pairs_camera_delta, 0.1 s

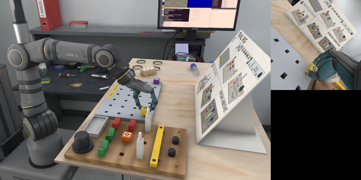R 34 59 751, 8 90 43, 97 2 -23, 21, tips 13 22 104, 17 56 105, 4 56 105. Base. Camera 438, -1 -90 -44

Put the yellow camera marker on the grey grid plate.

position x=+0 y=+3 z=+2 rotation rx=+0.9 ry=-1.6 rz=-0.9 grip=-15 thumb thumb_x=+1 thumb_y=+14 thumb_z=-4 index index_x=+0 index_y=-9 index_z=-2 middle middle_x=-1 middle_y=-5 middle_z=-2
